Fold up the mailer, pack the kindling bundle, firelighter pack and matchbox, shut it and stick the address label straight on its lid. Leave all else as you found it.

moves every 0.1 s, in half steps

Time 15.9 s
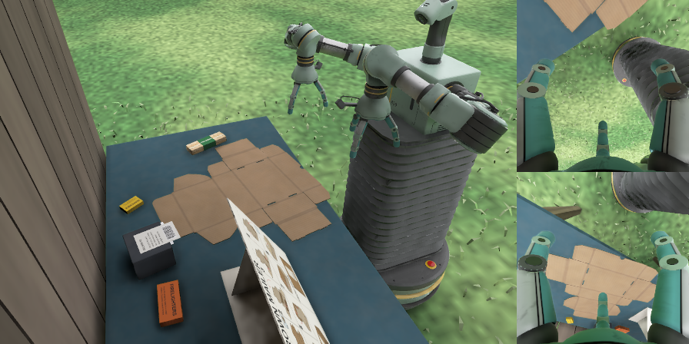C537 R535662570500600500532500405142t500418647i571541647m429541647e535623637 L572650483500600500468500595142t500582647i571459647m429459647e619612435

R502498501 L502498501
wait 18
B504500500
B514500500
B526500499
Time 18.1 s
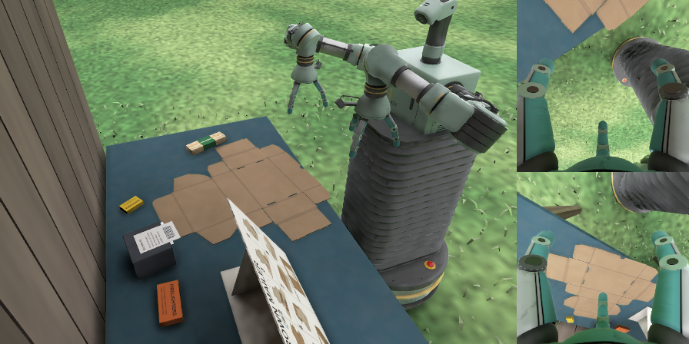C537 R534661570500600500532500405142t500418647i571541647m429541647e532623637 L571650483500600500468500595142t500582647i571459647m429459647e616612434

B537500498
B543500498
B543500499
B538500499
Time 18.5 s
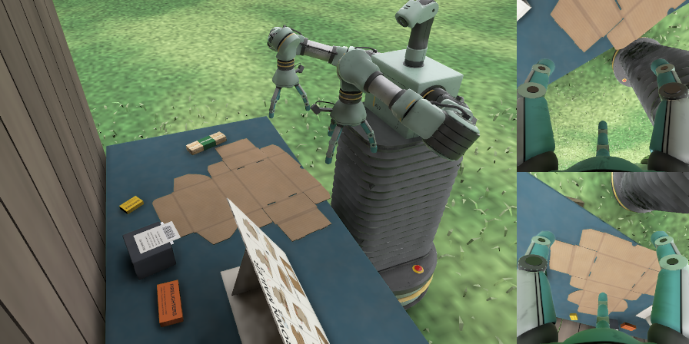C537 R515663564501600500532500405142t500418647i571541647m429541647e517623631 L552651477501600500468500595142t500582647i571459647m429459647e599613429

B528500499
B515500500
hold
hold
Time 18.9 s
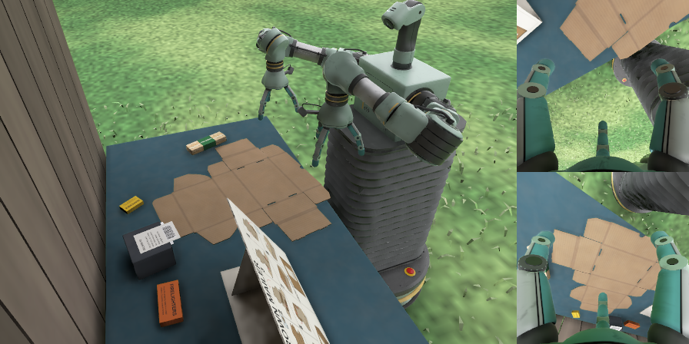C537 R509662562500600500532500405142t500418647i571541647m429541647e509622629 L545650475500600500468500595142t500582647i571459647m429459647e592612426

hold
hold
hold
hold
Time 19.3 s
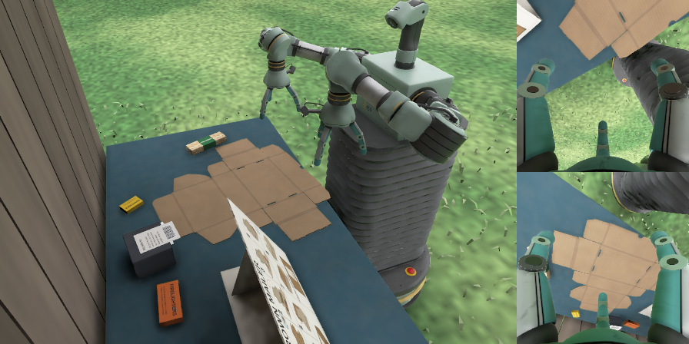C537 R509662562500600500532500405142t500418647i571541647m429541647e509623629 L546650475500600500468500595142t500582647i571459647m429459647e592613427

hold
hold
R490506498498498499500t500503500i498499500m502499500 L492508498498478499500t500497500i497502500m503502500
R474516495t500507502i491495503m509495503 L477522496499454497500t500493502i491505503m509505503
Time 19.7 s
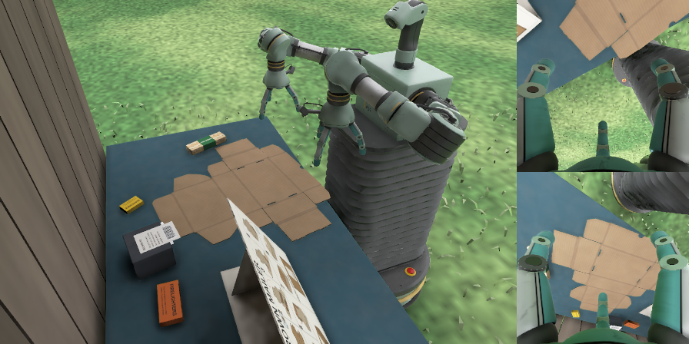C537 R509662562500600500532500405142t500419647i570541647m430541647e509623629 L546651475500600500465500594142t500581647i570459647m430459647e592613427

R462524491496498498500t500503500i498499500m502499500 L466532493498438495500t500497500i497501500m503501500
R460524491496496498500t500503501i496497502m504497502 L464532492498434495500t500495501i494504502m506504502
R462524491496496500500t500513503i483490504m517490504 L468530494497434497500t500485503i481511504m519511504
R464522492496496500500t500502499i499499499m501499499 L469530495497434497500t500497499i499501499m501501499
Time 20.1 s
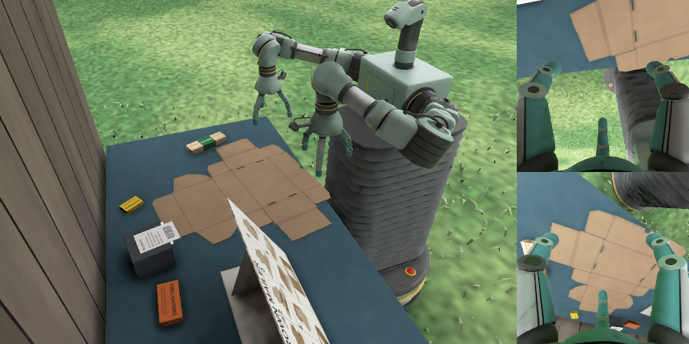C537 R501667560502600498534497406131t500425648i563536649m437536649e508626629 L539657473504600500431503573127t500573648i562464649m438464649e587617428

R465522490496498500500t500501498i497499497m503499497 L470530493497436497500t500500498i502499497m498499497
R463522490496496498500t500500497 L468530492497436497500t500504497i507496496m493496496
R462524491496496498500t500501499i501501498m499501498 L468532492499436497500t500499499i501499498m499499498
R462524491496496500500t500504500i498498499m502498499 L468532494499434497500t500495500i497502499m503502499
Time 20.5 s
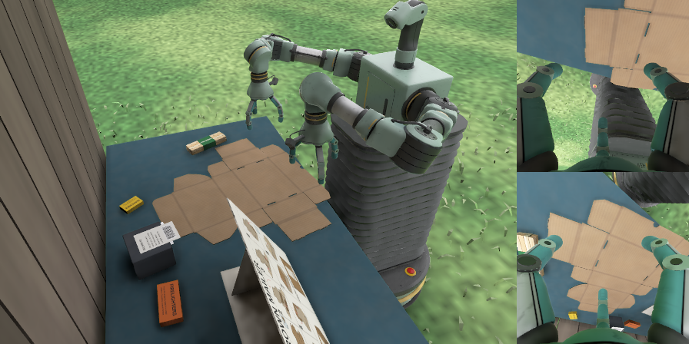C537 R494671558503600496536495407124t500429647i560535647m440535647e507629627 L533663472506600501408506539127t500572647i562464647m438464647e582622429

R462522491496498500500t500506500i496497500m504498500 L468532494499434497500t500493500i496502500m504502500
R463522490496498500500 L468530494497434497500i496502500m504502500
R463522490496498498500i496498500m504498500 L468530492499436497500t500497500i496503500m504503500
R462522491496496498500t500506500i496498500m504497500 L468530492499436497500t500495500i496503500m504503500e476538509
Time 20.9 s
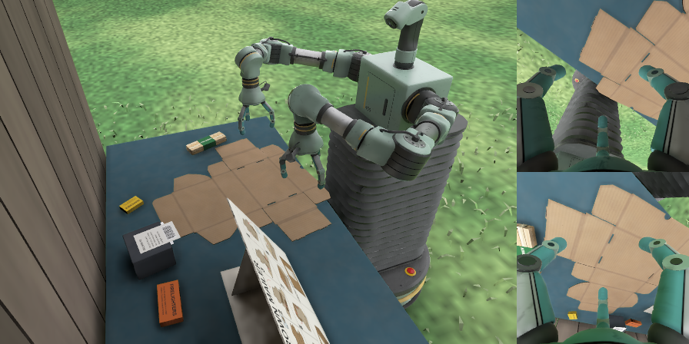C537 R487676556503600493537492408114t500435647i556532647m444533647e507632626 L527669471508600503400508499115t500565647i557467647m443467647e578627430

R464524492496496498500t500507500i496498500m504497500 L468530492502436496500t500493500i496503500m504502500e476544509
R465524490496496500500t500509500i496498500m504497500 L468530492502434496500t500491500i496502500m504502500
R465522490496496500500i496498500m504498500 L468530492502434496500t500493500i495502500m505502500
R462520491496498500500t500503500i496498500m505498500 L470532493502436496500t500494500i495502500m508504500
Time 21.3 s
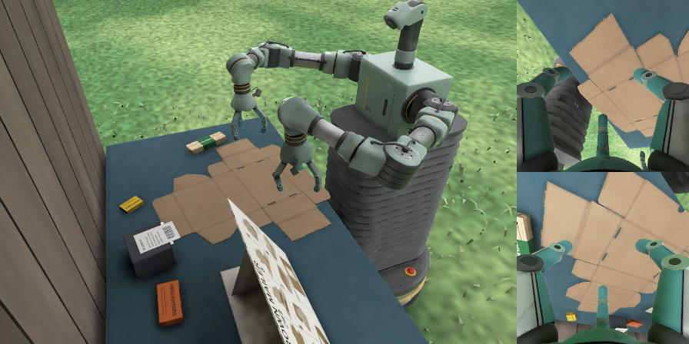C537 R480681554505599491540490409101t500444647i552530647m448530647e506635623 L521675469509599507410511459102t500556647i552470647m448470647e575634431

R462522491496498498500t500504500i496497500m505498500 L468530492501436498500t500496500i495502500m504503500
R462524491496498498500t500503500i495497500m504497500 L470532493501436498500t500495500i496503500m504503500
R463524490496496500500t500506500m504497500 L468530492501434498500t500495500i496503500m504503500
R464522492496496500500t500507500i495498500m504497500 L470532493503434497500t500494500i496503500
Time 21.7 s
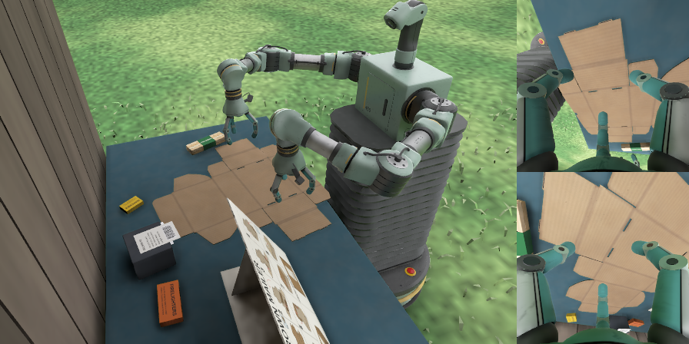C537 R473685552506599488541487410091t500448647i547527647m453527647e505637619 L515681468507599511434513426090t500551647i547473647m453473647e573641433

R464522492496496500500i495498500m505498500 L468530492503434497500t500495500i496503500m505502500
R464522492496496498500t500504500i492496500m505498500 L470530493505436498500t500496500i492504500m505502500
R463522490496498498500t500504499i496497500m504498500 L470530493504436500500t500496499i495502500m504502500
R463522490496498500500t500505498i496497500m504497500 L470530493504436500500t500495497i493504497m504503500
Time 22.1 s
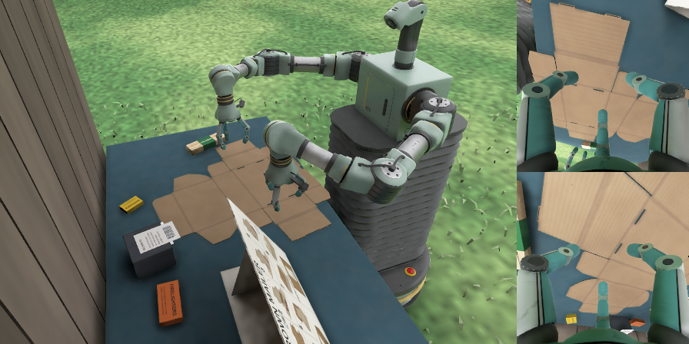C537 R466690550508599486543484411078t500454646i540524647m458524647e504640614 L509687466503599516469516406078t500545646i541476647m458476647e571648434

R463522490496498500500t500505497i496497497m504497499 L468530492503434499500t500495496i496503498m504503499
R464524492496496500500t500506494m507496494 L468530492503434497500t500495494i495503496m507504493
R464524492496496500500i495497495m504498497 L470530493504434500500t500495494i495503494m504502496
R464522492496496498500t500504494i495497494m505497494 L470532493504436500500t500495494m505503494
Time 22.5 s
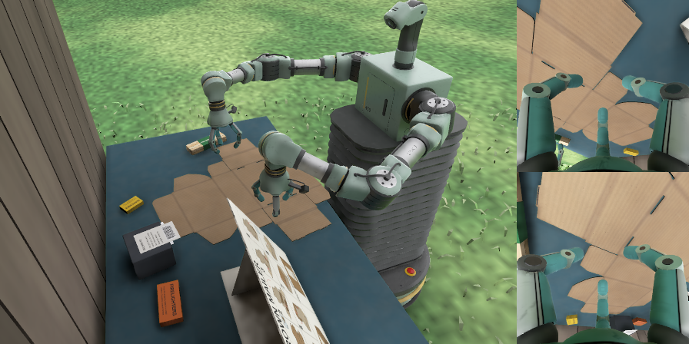C537 R458695548508598484545482413064t500461641i536521643m465520643e504642608 L502693465497598518510519402063t500538640i535480642m465480642e570655436

R465522490496496498500t500504495i496498494m504498494 L470530493504436500500t500496495i496502494m504503494e492526512
R467520491i496498494m504498494 L472528494503438499500i497502495m505503494e490518513
R478514494497498501500i497499496m503498495 L482518496503458499500m503502495
Rt500501499i498499497
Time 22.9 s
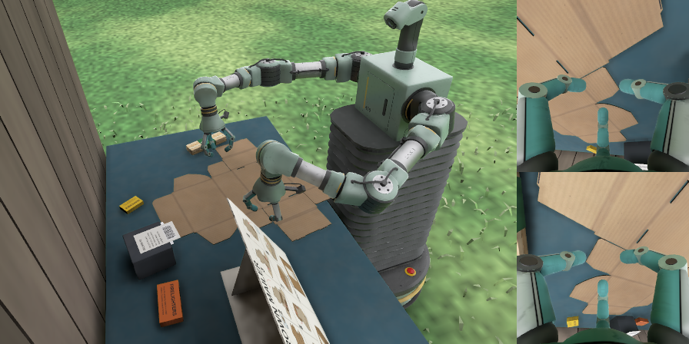C537 R452699547510598482546480414054t500465636i530517636m470518637e504643598 L497699463491598518544521413052t500534635i530483636m470483636e569659437

Rt500502499i498499499m502499499 L499500502500494500500t500497502i494503498m506503498
Rt500505501i491495496m509495496 Lt500501503i500500499m500499500
Rt500498502i500500499m500500499 Lt500499500i498501499m502501499
R504498502t500499500i500500499m501500499 L502496501t500501498i502499501m498499501
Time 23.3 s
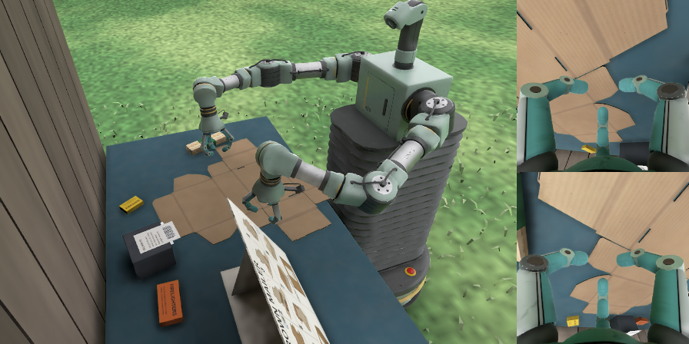C537 R452699547510598482547479414044t500468637i525515633m475515633e504643598 L496699463490598518547521414049t500534637i528484634m472484635e569660438

Rt500498498i505502501m496502501 Lm498499500
L504494502
Ri502501501m498501501 L504494502i501499500
L504494502
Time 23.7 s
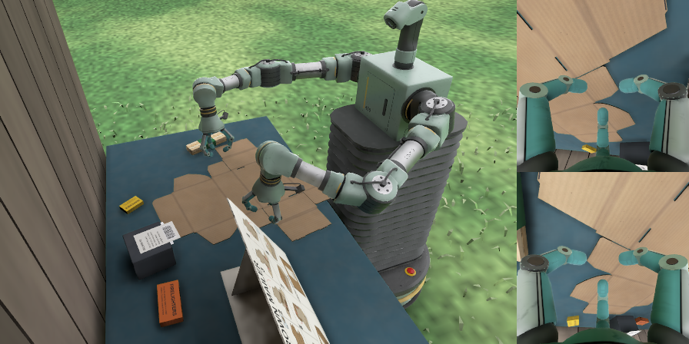C537 R451699546510598482547479414051t500466635i529516634m471516634e504643598 L497699463490598518546521414051t500534635i529484635m471483635e569660438

hold
hold
R502516496t500502498i497499498m502499498 L497516503t500497498i497502498m503502498
R500534491t500504498i496498498m504498498 L489536504t500496498m504503498
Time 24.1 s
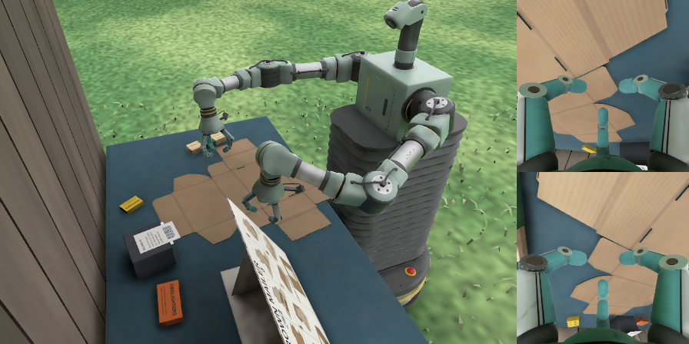C537 R451700546510598482547479414049t500467634i528516634m472516634e504644597 L496700463490598518546521414049t500533634i528484634m472484634e569660438

R500548487t500510495i487493494m513493494 L487554505t500490495i487507494m513508494
R500550487t500504499i497498499m503498499 L485556504t500497499i497502499m503502499
R503548493t500501500 L492552503m501500500
R503540497 L497542503
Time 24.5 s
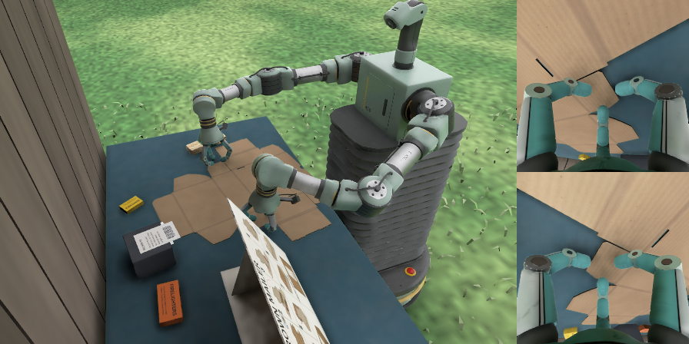C537 R450710544510598482547479414038t500472632i523514632m477513632e505649592 L494710464491598518546521414038t500529632i523487632m477487632e568665440

R506526501t500499501m498501501 L501524503i499501500m501500500
L502508501t500499500i501500500m499499500
Rt500500501
Rt500500501
Lt500500502
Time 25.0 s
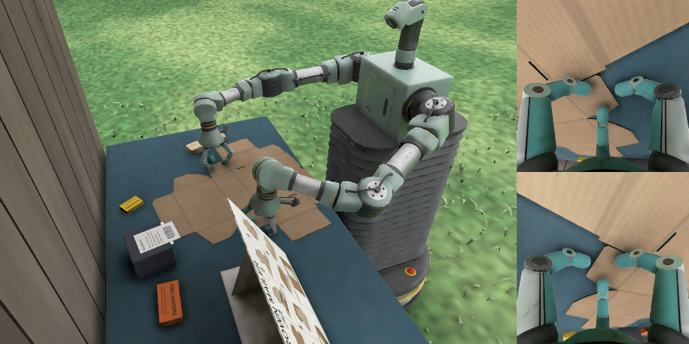C537 R450712544509598482547480414040t500472632i524514632m476514633e506651591 L494712463490598517547520414039t500527632i524486632m476486632e568667441

Lt500501502
R508498497 L499502506
R510498492 L497500512
R512498488t500499501 L495500515t500501502
R512498488t500499501 L497500516
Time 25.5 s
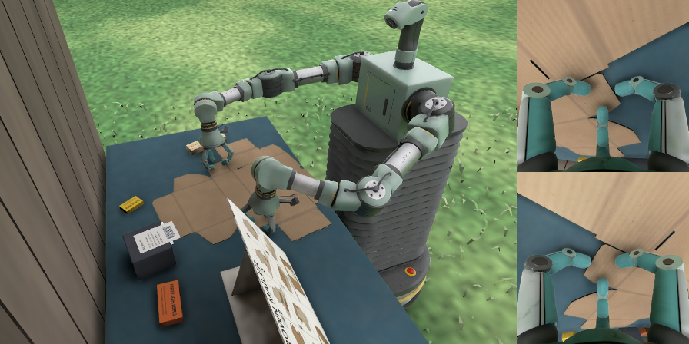C537 R451712542509598482547480414040t500472632i524514632m476514633e506650591 L493712465490598517547520414040t500528632i524486632m476486632e567667442

R513498491t500499502 L498500514t500501502
R513496491 L498500514
R511488494 L497492512t500501502
R512482497498502499500t500501501 L497484512502502501500
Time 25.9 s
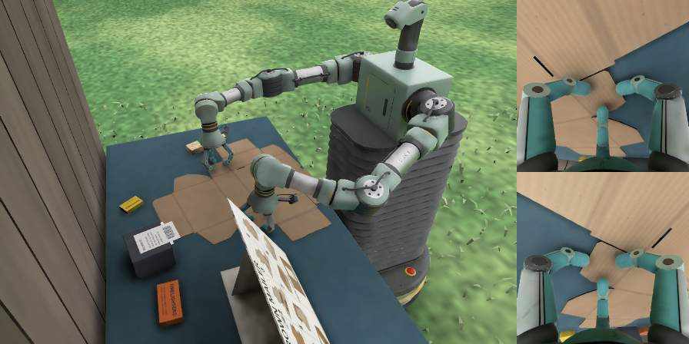C537 R452711541509598482547480414042t500469634i524514632m476514633e506650591 L492711466490598517547520414041t500530633i524486632m476486632e566666442

R517482510498508499500 L486484511502510501500
R524486524498516499500t500504498 L476486513502518501500t500497499
R534490537498524499500t500505497 L466490517502524501500t500495498
R538494542498526499500t500506497 L463492518500526500500t500494497
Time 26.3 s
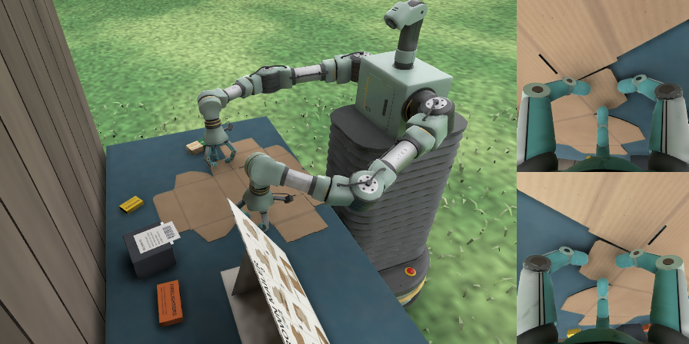C537 R455709544507598481539480410042t500468635i524514632m476514633e504651602 L488710467492598519539521410043t500532635i524486632m476486632e562664445

R531496529498518499500t500507497 L473494516500520500500
Rt500507497 L486494511t500493496
Lt500493496
R507494494t500507496 Lt500492496
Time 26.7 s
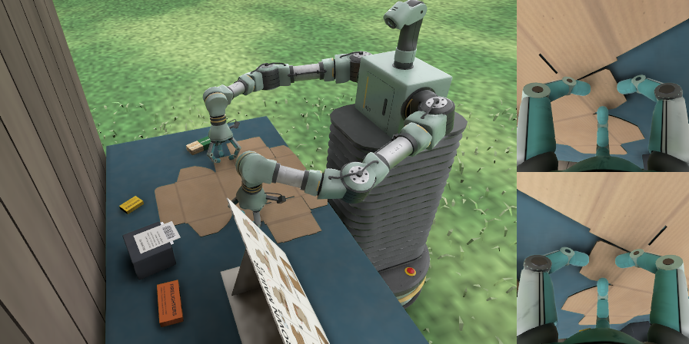C537 R458709549506598480531479407042t500469634i524514632m476514633e504652611 L485710469494598519532520407042t500531634i524486632m476486632e558661449

Rt500508496
R507494494500500500500 L501494507t500492496
Rt500508496
Lt500492496
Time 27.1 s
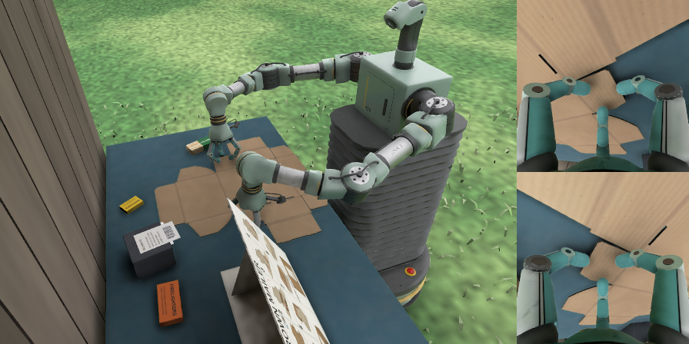C537 R458709549506598481531480407041t500471633i524514632m476514633e504652611 L485710468494598519532520407041t500530633i524486632m476486632e558661449

Lt500492496
Rt500508497
R508492493 L500492509t500492496
R511472485 L499472517t500492497
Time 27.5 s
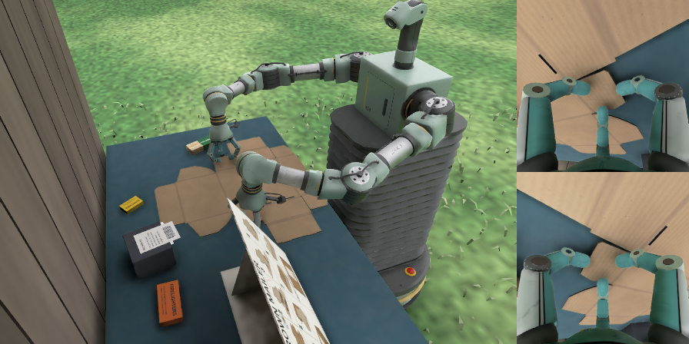C537 R458709549506598481531480407041t500471632i524514632m476514633e504652611 L485709468494598519532520407041t500529632i524486632m476486632e558661449

R516450474t500508497 L497450525t500491497
R521436459t500509497 L492436541
R525436445496498498500 L488436556504502502500
R530448435494498495500 L484446569507502503500
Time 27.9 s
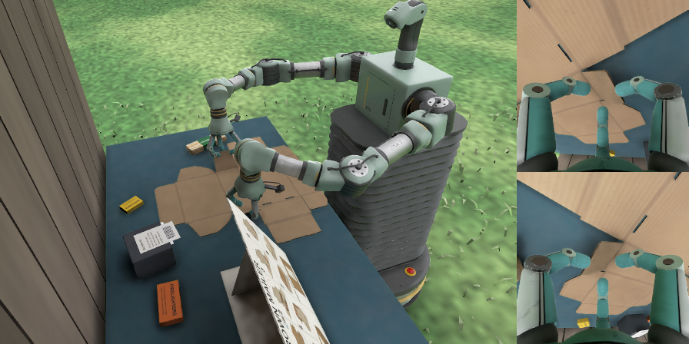C537 R459699544505598480531480407039t500474630i524514632m476514633e504646608 L483700472493598519532520407039t500526630i524486632m476486632e556655451

R531462426492500494500 L480462577510502502500
R530478426487500494500t500501502 L478478578514500504500t500498502
R528486425485500495500t500498502 L477486575515500505500t500505503
R528502429483500494500t500494503 L479500574517500506500t500507503
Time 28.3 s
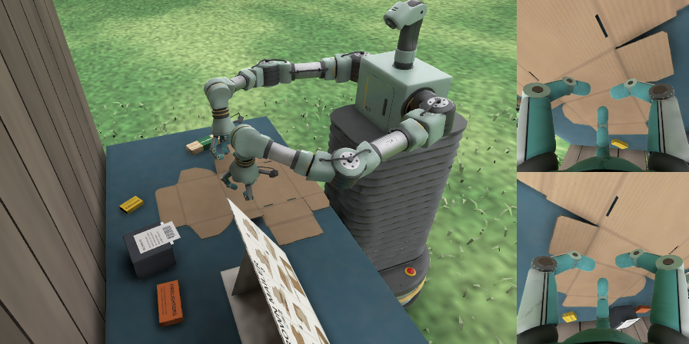C537 R464694531509596474531473409035t500479630i524514632m476514633e504645600 L479695486491596526531527409035t500521630i524486632m476486632e552654457

R530518430483500494500t500493502 L483518571517500506500
R526538439483500494500 L483536565517500506500t500504501
R520550447482500496500t500497501 L484550554517500506500
R515556463484500497500 L489556539515500505500e499556530
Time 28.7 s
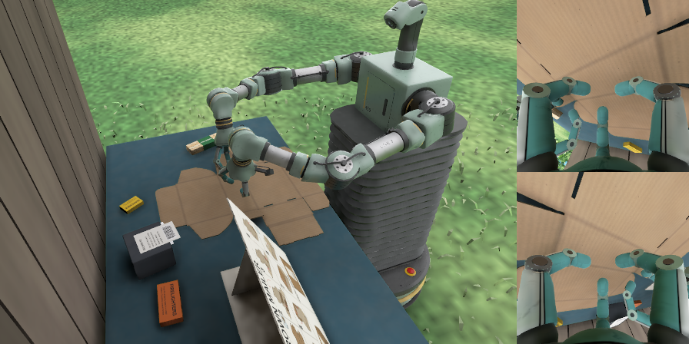C537 R468700519512593464530462412040t500473632i524514632m476514633e505652595 L475701498488593536529538412040t500528632i524486632m476486632e550661463

R512552475486500496500 L495552526513500506500
R508534488 L500534515
R505508498 L502506505
R499458511505500502500 L506458492494500499500
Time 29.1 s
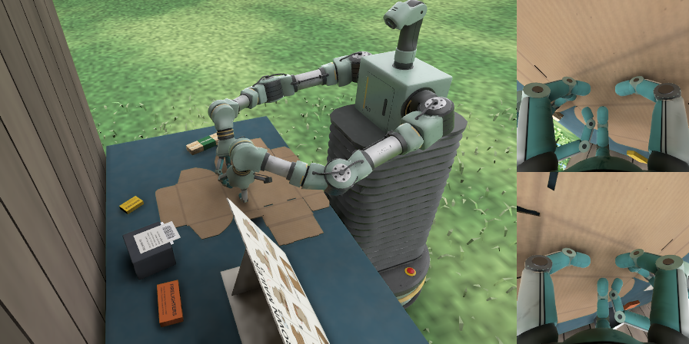C537 R469707515514590459529456415040t500472633i524514632m476514633e506658594 L474708502486590541528543415040t500528632i524486632m476486632e550668465

R497418525515500507500 L513418477486500496500
R495400540516500507500e491428500 L521402463483500494500
R499414555515500505500e495444520 L532414453485500495500
R505442575510500502500 L548440443489500495500
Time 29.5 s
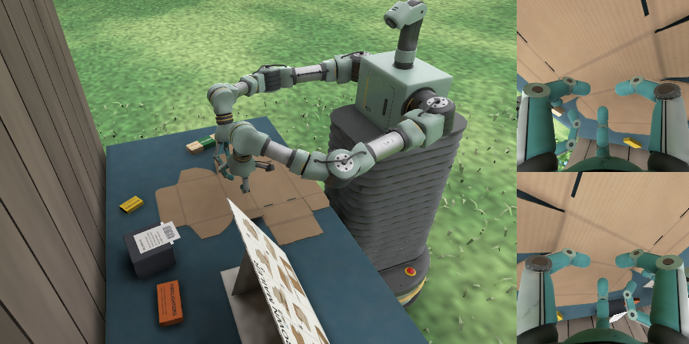C537 R468693521511594467530465411040t500472633i524514632m476514633e505647597 L477693496488594533529535411040t500528632i524486632m476486632e550657461

R511464595506500501500 L567464431
R517478611504500502500 L581478423496500498500
R523482618504500502500 L589484420
R524490621 L591492416496500498500
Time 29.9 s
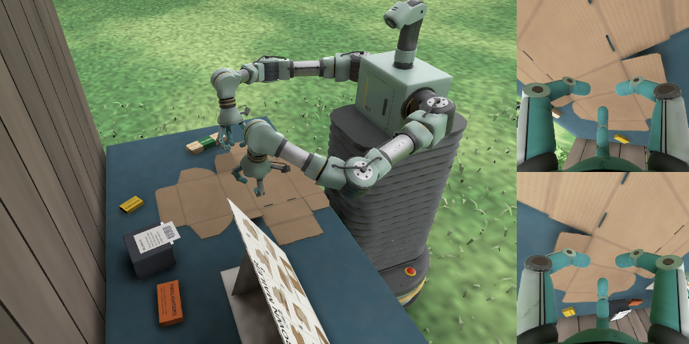C537 R470688540509595470530468410040t500472633i524514632m476514633e504645616 L489688482489595530530532410040t500528632i524486632m476486632e560655446

R522502620504500500500 L591502416
R518520618506500501500 L585518416495500498500e573522437
R516536615510500502500 L581534418493500497500
R513548611510500502500 L579548419489500495500
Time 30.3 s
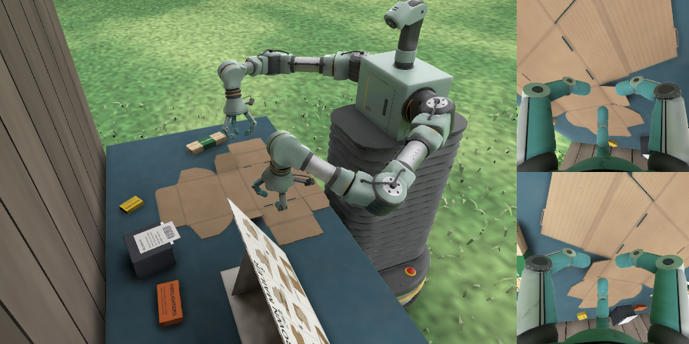C537 R474691562508596473530472409040t500472633i524514632m476514633e508647635 L505691467490596527530529409040t500528632i524486632m476486632e575659433

R513552607510500502500 L575552422489500495500
R513556601510500502500 L571556427491500496500
R512560589510500502500 L562560436493500497500
R508560559 L543562458495500498500
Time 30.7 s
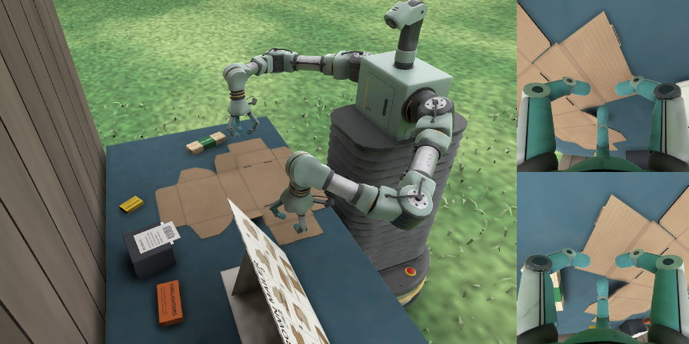C537 R476701580507597479531478408040t500472633i524514632m476514633e514651649 L518702453492597521531523408040t500528632i524486632m476486632e589663425

R505558527 L522558481
R504540506 L506540496
R502518501
hold
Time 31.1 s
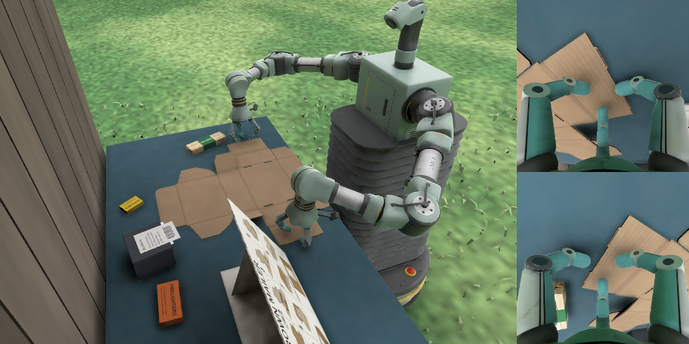C537 R476710584507598480531479407040t500472633i524514632m476514633e516655651 L520710451493598520531521407040t500528632i524486632m476486632e592667424

hold
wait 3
R503496499
hold
hold
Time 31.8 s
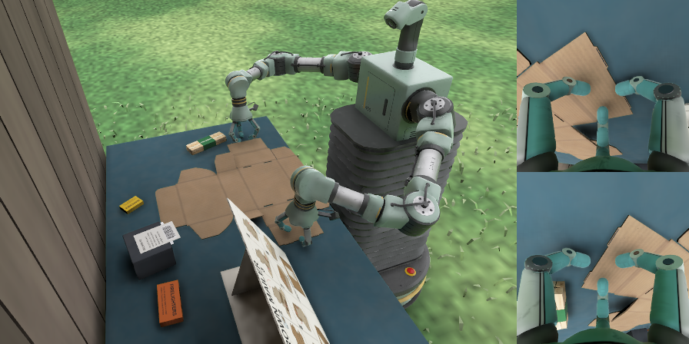C537 R476710584506598480531479407040t500472633i524514632m476514633e516655651 L520710451493598520531521407040t500528632i524486632m476486632e592667424

R506496492 L508498493
R507500485500498500500 L513500486
R507506485 L513508486
R506512492 L507514494
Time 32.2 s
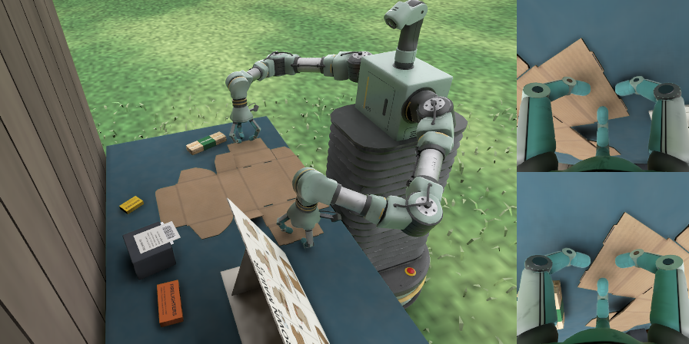C537 R477710582507598480532479408040t500472633i524514632m476514633e516655650 L522711449493598520531521407040t500528632i524486632m476486632e594667423

R506510492 L502512505
R508506488 L496504514
R507500484 L495502520
R507496484 L495500520t500500501
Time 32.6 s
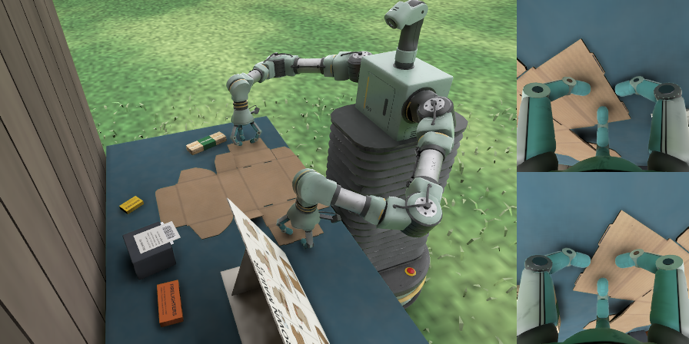C537 R478712580507598480532479408040t500472633i524514632m476514633e515656649 L521712450493598519531521407040t500528632i524486632m476486632e593668424

R507484485 L497488516
R505470489 L498474514t500500501
R507456485t500503499 L496458518t500498501
R508446482t500505498 L496446523
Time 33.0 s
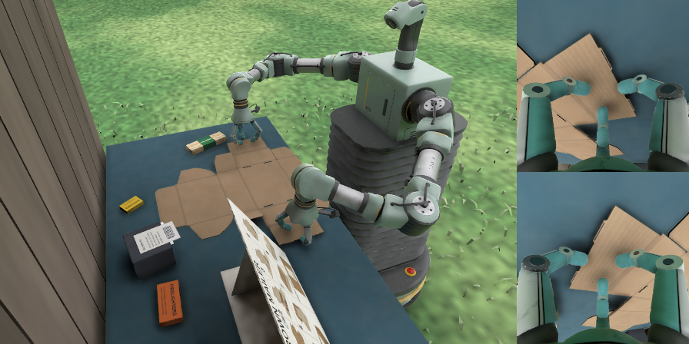C537 R478708578507598480531479407043t500467634i524514632m476514633e514654648 L521709452493598519532521407043t500533634i524486632m476486632e592666424

R512442473 L492442532t500494498
R516444465t500509496 L491444540t500491497
R520450456t500510496 L487450547t500489496
R521458448t500511496 L483460556t500487495
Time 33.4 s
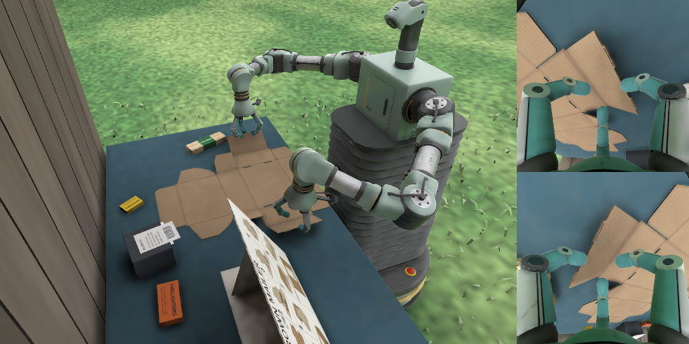C537 R480698573506598481531480407043t500468633i524514632m476514633e512649645 L519698456493598519532520407045t500536635i524486632m476486632e588661425

R524470443t500510497 L482470564t500486495
R524482438t500507499 L479482570t500487496
R526490435t500503502 L477492573t500493500
R526492435t500500503 L478496571
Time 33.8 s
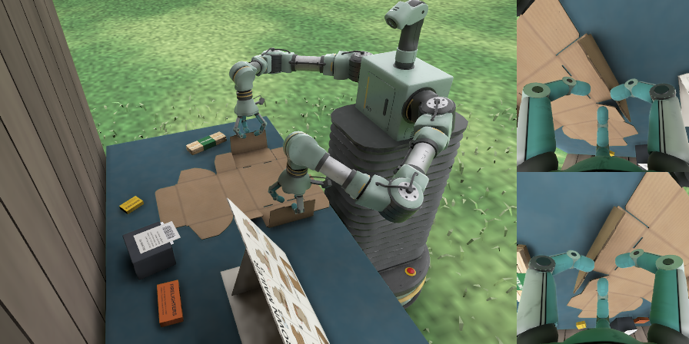C537 R483693563506598480532479407035t500479628i524514632m476514633e509647637 L515693467493598519531520407034t500520627i524486632m476486632e580659429

R520496452t500497504 L486498551t500502504
R508496482t500496504 L496498518t500505505
R489490534t500495504 L512490464t500506505
R469482578t500494504 L521482420t500508505
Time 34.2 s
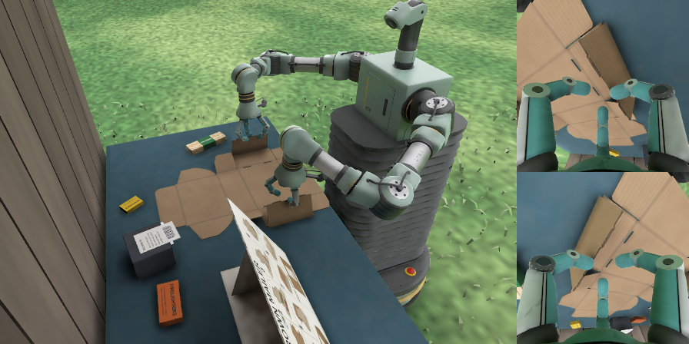C537 R485692559507598480532479408037t500477631i524514632m476514633e508647634 L514693471493598520531521407035t500521630i524486632m476486632e577659431

R450488589 L514488401t500508505
R442498570t500496501 L497500411t500507503
R440506534t500499499 L474506437t500502500
R440508501 L454508461t500500498
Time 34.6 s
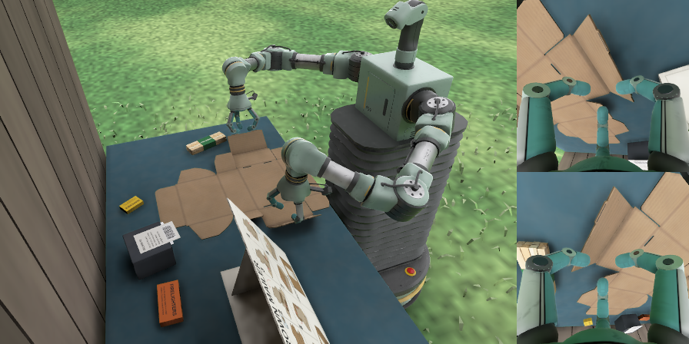C537 R475691571507598480532479408041t500471634i524514632m476514633e510645641 L514692455493598520531521407041t500529635i524486632m476486632e583656426

R428508465t500501499 L422508482
R417510442 L399510495
R423514427 L394514511
R444520421 L409522526
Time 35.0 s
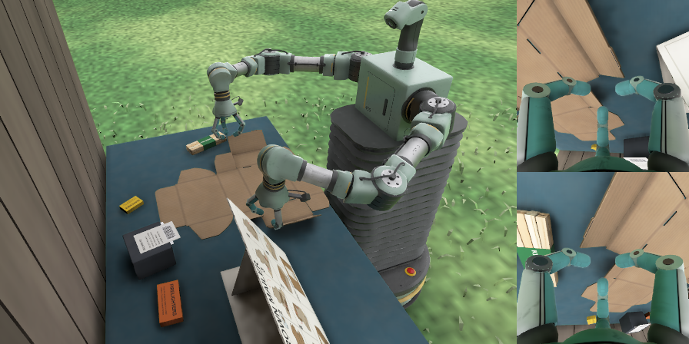C537 R461694563508598480532479408040t500472633i524514632m476514633e506644625 L497694453494598520531521407040t500528633i524486632m476486632e570653435

R478522419 L434528549e433512569
R507526422 L458532562e452530557
R518530442 L479536556e468532540
R516534465 L490534537e481526527
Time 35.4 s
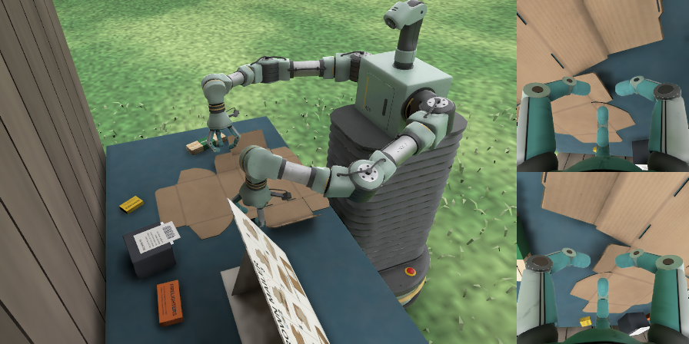C537 R458699549507598480532479408040t500472633i524514632m476514633e504646611 L487701463493598520531521407040t500528633i524486632m476486632e561656445

R507522484 L496522518e490518517
R505510494 Le492510512
hold
hold
